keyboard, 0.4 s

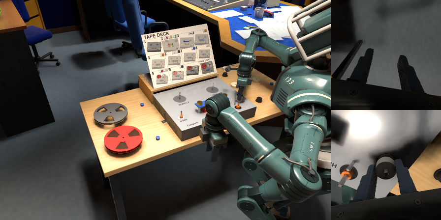R 381 739 1142, 0 100 0, 35 0 94, 31. L 150 660 644, 0 100 0, 24 0 -97, 41. Base. Camera 838, -1 59 81, 100 2 0

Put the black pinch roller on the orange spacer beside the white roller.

R> z14
